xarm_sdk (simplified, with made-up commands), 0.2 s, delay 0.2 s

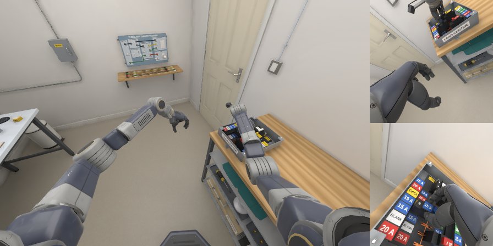R 664 -404 80, 1 1 -100, 35 -94 0, 18, tips 18 32 123, 23 65 125, 10 64 124, -10 43 56, -22 42 51. L 640 -5 138, 0 0 -100, -48 88 0, 53, tips 15 -13 124, 24 -80 125, 7 -81 126, -10 -41 66, -21 -39 59. Base. Head -3 43. Camera 118 -5 672, 73 -4 -68, -5 -100 0
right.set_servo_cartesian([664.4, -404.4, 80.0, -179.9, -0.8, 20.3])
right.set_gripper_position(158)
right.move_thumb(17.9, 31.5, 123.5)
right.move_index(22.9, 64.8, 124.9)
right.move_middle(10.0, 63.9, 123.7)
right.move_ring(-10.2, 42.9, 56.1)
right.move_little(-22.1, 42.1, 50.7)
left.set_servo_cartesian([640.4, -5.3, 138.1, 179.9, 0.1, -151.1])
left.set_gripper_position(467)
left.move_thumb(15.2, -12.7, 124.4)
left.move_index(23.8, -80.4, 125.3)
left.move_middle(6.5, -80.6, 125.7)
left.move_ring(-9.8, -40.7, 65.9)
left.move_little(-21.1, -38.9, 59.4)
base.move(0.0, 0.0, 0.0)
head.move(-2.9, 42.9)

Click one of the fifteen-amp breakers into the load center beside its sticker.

right.set_servo_cartesian([662.8, -402.7, 69.1, -179.9, -0.7, 19.8])
right.set_gripper_position(27)
right.move_thumb(21.9, 74.7, 99.4)
right.move_index(20.3, 42.2, 115.9)
right.move_middle(5.2, 42.0, 112.8)
right.move_ring(-10.5, 42.4, 55.6)
right.move_little(-21.7, 42.1, 50.6)
left.set_servo_cartesian([640.3, -5.2, 137.9, 180.0, 0.1, -151.1])
left.set_gripper_position(472)
left.move_thumb(14.9, -12.2, 124.4)
left.move_index(23.7, -80.2, 125.3)
left.move_ring(-9.9, -40.8, 65.3)
left.move_little(-20.8, -38.9, 59.4)
base.move(0.0, 0.1, 0.0)
